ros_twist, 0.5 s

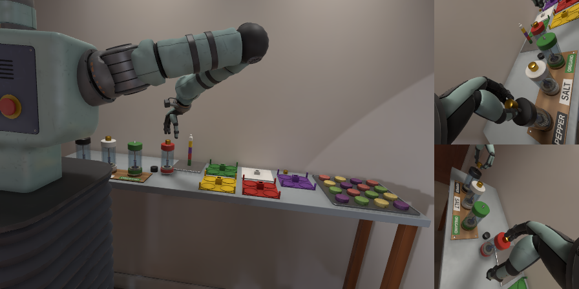R 370 -254 1046, 0 0 -100, 77 64 0, 68, tips 12 -1 104, 20 79 105, 6 79 105. L 378 115 1026, 0 0 -100, -87 49 0, 14, tips 13 -26 105, 21 -54 106, 5 -53 105. Base. Camera -521 -509 1244, 97 9 -24, 11 -99 8

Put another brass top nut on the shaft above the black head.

right_twist: {linear: {x: 0.000, y: 0.001, z: 0.000}, angular: {x: 0.00, y: 0.00, z: 0.00}}
right_gripper: {position: 0.068}
right_thumb: {thumb_x: 0.000, thumb_y: 0.000, thumb_z: 0.000}
right_index: {index_x: 0.000, index_y: 0.000, index_z: 0.000}
right_middle: {middle_x: 0.000, middle_y: 0.000, middle_z: 0.000}
left_twist: {linear: {x: -0.007, y: 0.002, z: -0.020}, angular: {x: -0.05, y: 0.04, z: 0.00}}
left_gripper: {position: 0.000}
left_thumb: {thumb_x: 0.000, thumb_y: 0.000, thumb_z: 0.000}
left_index: {index_x: 0.000, index_y: 0.000, index_z: 0.000}
left_middle: {middle_x: 0.000, middle_y: 0.000, middle_z: 0.000}
cmd_vel: {linear: {x: 0.000, y: 0.000}, angular: {z: 0.000}}
